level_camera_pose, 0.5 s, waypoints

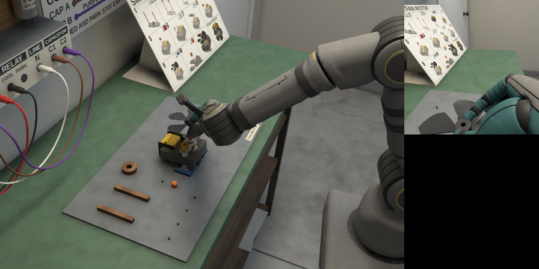R -5 606 800, -59 69 42, 55 -3 83, 5, tips 13 28 104, 13 53 105, 6 38 53. Base. Camera 1608, 2 63 77, 100 -3 0
R499652450441569542555497583005t500500500i500500500m500500500 B500500500

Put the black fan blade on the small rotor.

R499658450441569542555497583000t501507497i502493498 B501501500
